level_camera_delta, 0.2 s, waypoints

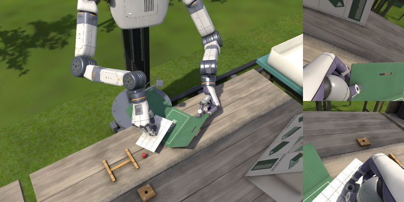R 5 860 620, 41 91 -8, -18 0 -98, 6, tips 15 29 124, 16 57 126, 6 45 65, -10 41 58, -22 41 53. L 209 877 709, -61 55 -57, -78 -28 56, 0, tips 16 -41 124, 17 -52 125, 6 -45 63, -10 -43 56, -22 -42 51. Base. Camera 923, -1 74 67, 100 1 0

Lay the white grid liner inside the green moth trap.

R540510538500501500494t500507499i501494498m500500500r500501499l501500500 L500500500500501500500t494476488i505528485m500501500r500500500l500500500 B500501500
